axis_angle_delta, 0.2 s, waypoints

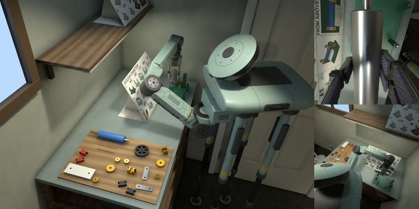R 321 -404 191, 1 1 -100, -96 28 0, 43. Base. Camera 653 1026 1082, -13 -78 -61, -99 14 3

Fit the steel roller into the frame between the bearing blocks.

position: -3.5 -3.6 -0.4; rotation: -0.09 0.06 -0.99 6.5; gripper: 3.3
base: 0.0 0.0 0.0
